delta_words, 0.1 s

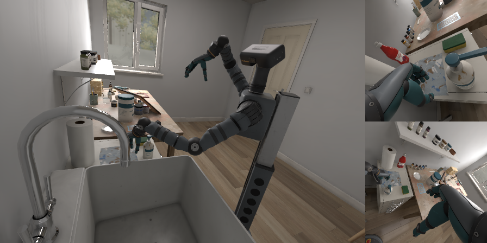R 91 101 958, 0 100 0, -93 0 38, 96, tips 15 -12 123, 21 106 124, 4 106 125, -13 107 122, -28 104 102. L -201 512 786, 0 100 0, 74 0 -67, 39, tips 15 -20 124, 21 -74 126, 3 -74 125, -13 -74 121, -27 -77 109. Camera 1341, 5 37 93, 99 -14 0

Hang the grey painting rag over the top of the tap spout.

R right 0 tipaway 0 L left 6 down 31 away 10 tipaway 0 close 1t500500500m500500500l500500500
